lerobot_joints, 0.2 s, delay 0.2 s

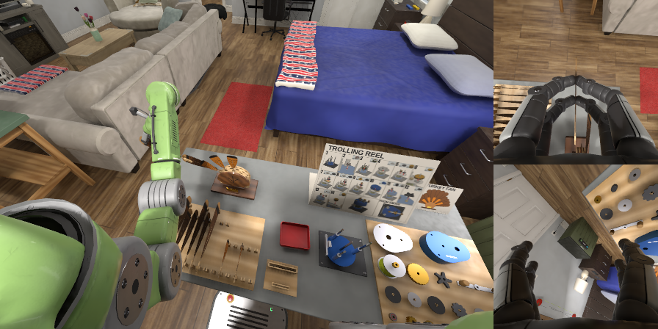R joints 80 -4 57 74 147 105 14, 180 -759 276, 11 -63 -77, 63 64 -44, 126, tips 18 -74 147, 18 74 147, -18 74 147, -18 -74 147. L joints 20 15 57 46 101 133 -78, 553 495 278, 0 51 -86, 100 3 1, 0, tips 18 5 146, 18 -6 146, -18 -6 146, -18 5 145. Torso joints 827. Base. Head 12 52. Camera 106 15 811, 60 13 -79, 21 -98 0
{"right_j1.pos": 80.1, "right_j2.pos": -4.5, "right_j3.pos": 57.1, "right_j4.pos": 74.0, "right_j5.pos": 147.2, "right_j6.pos": 104.8, "right_j7.pos": 14.1, "right_grip.pos": 100, "right_thumb_x.pos": 18.4, "right_thumb_y.pos": -73.9, "right_thumb_z.pos": 146.7, "right_index_x.pos": 18.4, "right_index_y.pos": 73.7, "right_index_z.pos": 146.7, "right_middle_x.pos": -18.4, "right_middle_y.pos": 73.7, "right_middle_z.pos": 146.7, "right_ring_x.pos": -18.4, "right_ring_y.pos": -73.7, "right_ring_z.pos": 146.7, "left_j1.pos": 19.7, "left_j2.pos": 15.3, "left_j3.pos": 57.2, "left_j4.pos": 46.2, "left_j5.pos": 101.0, "left_j6.pos": 132.9, "left_j7.pos": -78.3, "left_grip.pos": 0, "left_thumb_x.pos": 18.4, "left_thumb_y.pos": 4.7, "left_thumb_z.pos": 145.5, "left_index_x.pos": 18.4, "left_index_y.pos": -6.1, "left_index_z.pos": 145.6, "left_middle_x.pos": -18.4, "left_middle_y.pos": -5.6, "left_middle_z.pos": 145.7, "left_ring_x.pos": -18.4, "left_ring_y.pos": 5.2, "left_ring_z.pos": 145.1, "t1.pos": 827.1, "forward.pos": 0.0, "left.pos": 0.0, "turn_left.pos": 0.0, "pan.pos": 11.9, "tilt.pos": 51.9}

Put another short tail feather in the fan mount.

{"right_j1.pos": 80.3, "right_j2.pos": -4.5, "right_j3.pos": 57.2, "right_j4.pos": 74.1, "right_j5.pos": 147.4, "right_j6.pos": 104.9, "right_j7.pos": 14.0, "right_grip.pos": 100, "right_thumb_x.pos": 18.4, "right_thumb_y.pos": -73.8, "right_thumb_z.pos": 146.7, "right_index_x.pos": 18.4, "right_index_y.pos": 73.6, "right_index_z.pos": 146.7, "right_middle_x.pos": -18.4, "right_middle_y.pos": 73.6, "right_middle_z.pos": 146.7, "right_ring_x.pos": -18.4, "right_ring_y.pos": -73.6, "right_ring_z.pos": 146.7, "left_j1.pos": 13.6, "left_j2.pos": 22.4, "left_j3.pos": 49.5, "left_j4.pos": 42.7, "left_j5.pos": 102.0, "left_j6.pos": 130.8, "left_j7.pos": -69.6, "left_grip.pos": 0, "left_thumb_x.pos": 17.9, "left_thumb_y.pos": -26.4, "left_thumb_z.pos": 123.5, "left_index_x.pos": 18.4, "left_index_y.pos": 36.6, "left_index_z.pos": 109.2, "left_middle_x.pos": -18.4, "left_middle_y.pos": 38.2, "left_middle_z.pos": 108.8, "left_ring_x.pos": -18.4, "left_ring_y.pos": -36.2, "left_ring_z.pos": 110.8, "t1.pos": 827.1, "forward.pos": 0.0, "left.pos": 0.1, "turn_left.pos": 0.0, "pan.pos": 11.9, "tilt.pos": 51.9}
